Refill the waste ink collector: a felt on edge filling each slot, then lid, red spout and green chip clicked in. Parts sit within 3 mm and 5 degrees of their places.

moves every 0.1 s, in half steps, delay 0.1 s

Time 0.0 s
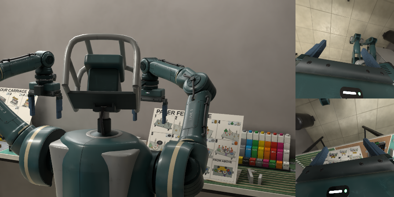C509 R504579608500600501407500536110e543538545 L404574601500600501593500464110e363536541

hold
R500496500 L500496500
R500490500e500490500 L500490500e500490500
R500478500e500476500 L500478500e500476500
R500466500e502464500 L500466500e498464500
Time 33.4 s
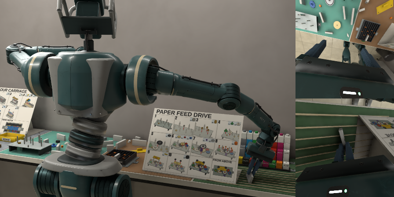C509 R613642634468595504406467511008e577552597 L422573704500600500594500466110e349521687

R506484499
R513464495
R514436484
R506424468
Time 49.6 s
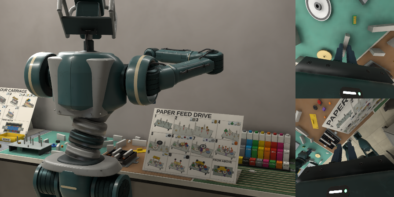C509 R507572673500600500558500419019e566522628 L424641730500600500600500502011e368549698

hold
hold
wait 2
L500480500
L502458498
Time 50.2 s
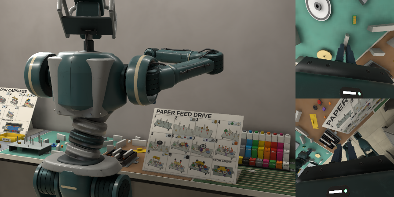C509 R507572673500600500558500419019e566522628 L424641730500600500600500502008e368549698

L518434488500506500500
L535426474500514500500
L561442459500522500500
L581468443500526502500e550484518
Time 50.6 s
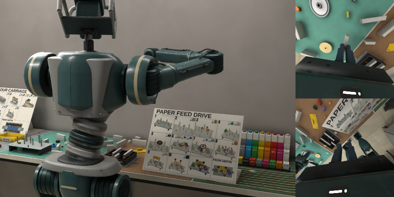C509 R507572673500600500558500419019e566522628 L429627727500600501600500495008e366543698

L593488433500526502500e564494520
L593498433500526500500e572498519
L588506436498524498500
L579510443500522500500
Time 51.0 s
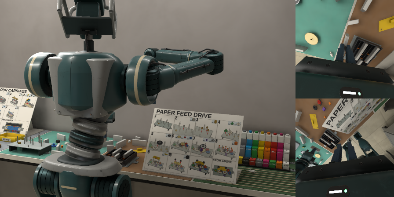C509 R507573673500600500558500419019e566522628 L448625713500600501597501476007e378541702

L555518460500516500500
L526524481500508498500
L509518493498504498500
hold
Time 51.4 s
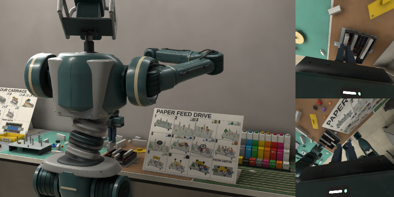C509 R507572673500600500558500419019e566523628 L458629706500600501594500467007e389544703

L502500500500500500500
hold
hold
L500510500
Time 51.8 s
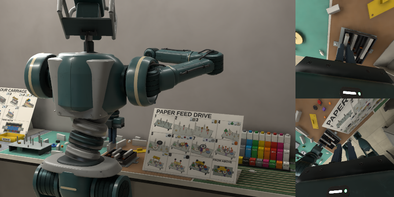C509 R507572673500600500558500419019e566523628 L458629706500600500594500467007e390545703

L500518498500500498500
L500526498
L500528500
L500528500
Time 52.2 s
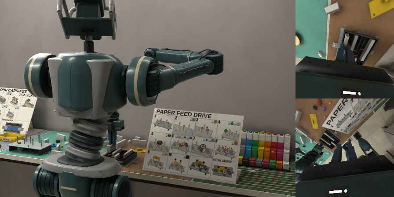C509 R507572673500600500558500419019e566523628 L458634706501600500594499467007e390547703

L500524500
L500520500
L502514500500500500511
hold
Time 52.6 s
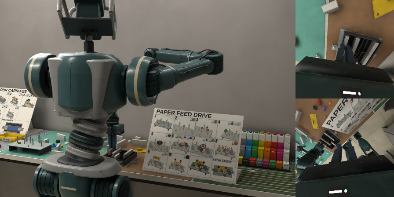C509 R507572673500600500558500419019e566523628 L458638706501600501594499467007e391550703

L500502500
hold
hold
hold
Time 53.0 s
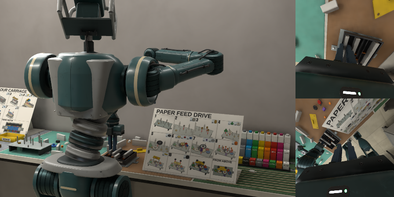C509 R507572673500600500558500419019e566523628 L458639706501600500594499467015e391551702

hold
hold
L498484500500502500500
L492468499500508500500
L466460498500524500500
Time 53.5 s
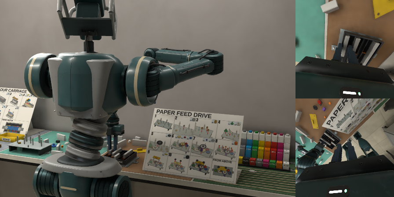C509 R507572673500600500558500419019e566523628 L458638706501600500594499466018e391550703

L438466498500540500511e440466497
L416478498500552500500e423468491
L406490497500558500500e415476484
L400498494500560502500e410482477
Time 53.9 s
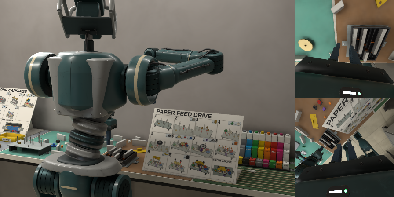C509 R507572673500600500558500419019e566522628 L447631705501600501582500443029e379544702

L398500496500560502500e411480471
L402500496498558502500
L402500496498558502500
L402500496500558502500
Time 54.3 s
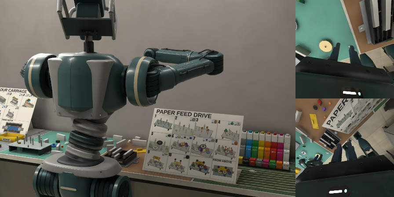C509 R507572673500600500558500419019e566523628 L426630704501600500551500414029e360540696

L402500496500560500500
L400500494500560500500e416504431
L404504494500558500500e424506430
L412512495500554502500e439514434
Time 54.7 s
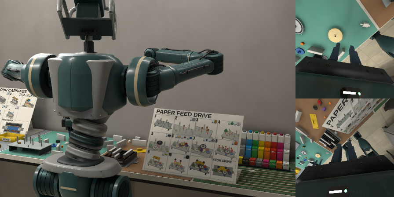C509 R507572673500600500558500419019e566523628 L405630703501600500510500400029e342539684

L426520497500548502500
L454526498500532502500
L480528500500516500500
L496518502500506500500
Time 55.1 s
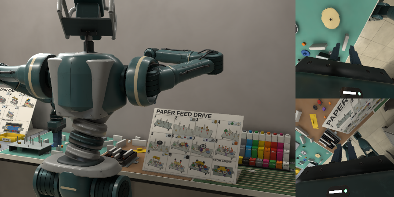C509 R507572673500600500558500419019e566523628 L390634702500600500477500403029e332541673

hold
L500500500
hold
hold
L502502496500498500500
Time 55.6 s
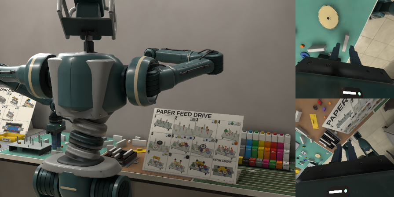C509 R507572673500600500558500419019e566523628 L389636702500600500474500403029e333542673

L505506495500498500490
L504512497
L502518498
L500520500
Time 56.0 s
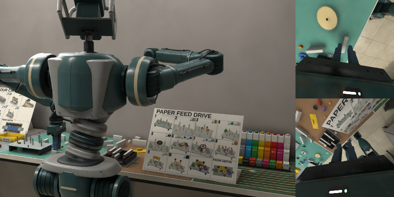C509 R507572673500600500558500419019e566523628 L390638702500600500475500403019e333542674

L500518500
L500512500
hold
L500502500
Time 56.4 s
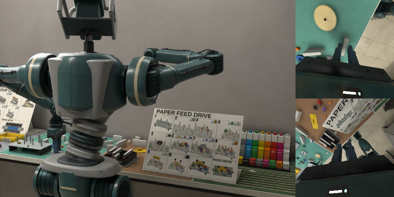C509 R507572673500600500558500419019e566523628 L390642702500600500475500403019e335543675

L500500500500498500480
hold
hold
hold
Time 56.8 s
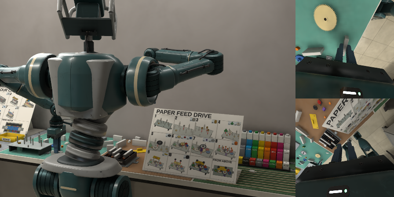C509 R507572673500600500558500419019e566523628 L390642702500600500476500403009e335544675

hold
hold
L500482500
L502462500
L512440499502488500500
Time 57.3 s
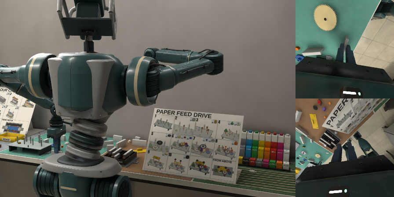C509 R507572673500600500558500419019e566523628 L390640702500600500476500403007e334543675

L529430495500472502500
L556440491500454502500
L578462485500444500500
L591482483500440500500e553498561
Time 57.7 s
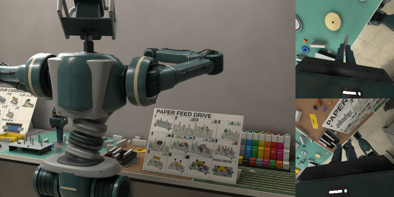C509 R507572673500600500558500419019e566523628 L396627701500600500495500400007e334541674

L593494481500440500500e566498567
L597498482500438498500
L597500480500438498500
L595502481500438498500
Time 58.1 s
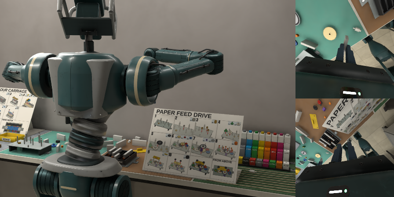C509 R507572673500600500558500419019e566523628 L416625697500600500538501408007e347541688

L595500481500438498500
L595500481500440498500e590518539
L595502481500440500500e594514536
L589508483500442500500
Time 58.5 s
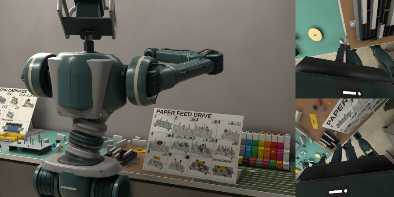C509 R507572673500600500558500419019e566523628 L436625693500600500574500433007e365546698

L576514485500450498500
L548520490500464498500
L523522495500480500500
L508516499500492500500
